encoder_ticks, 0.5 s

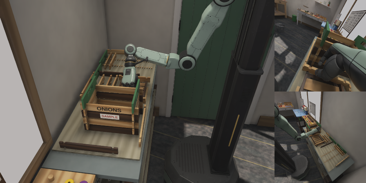R joints 1 14 90 45 -105 -64, 503 144 111, -23 12 -96, 19 98 8, 6, tips 19 39 148, 21 74 150, 8 52 90, -13 48 79. Torso joints 787. Base. Camera 352 1272 948, 10 -81 -58, -99 -12 -1
2058,2202,3072,2561,858,1318,6,19,39,148,21,74,150,8,52,90,-13,48,79,787,0,0,2048

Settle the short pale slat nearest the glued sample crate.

2057,2194,3039,2554,888,1288,6,19,38,148,21,73,150,8,52,89,-13,48,79,787,0,0,2048
